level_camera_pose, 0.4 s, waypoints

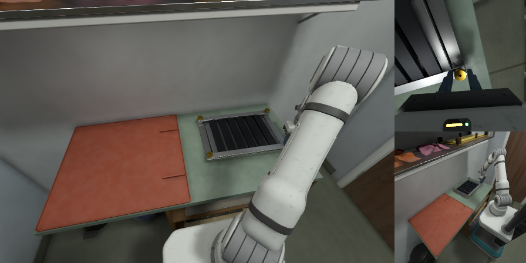R 446 647 537, 0 100 0, 100 0 -7, 34. Base. Camera 1519, 0 73 69, 100 0 0
R612662384500600500600500493034 B500500500

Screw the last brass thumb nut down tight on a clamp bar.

R612662384500600500568500573034
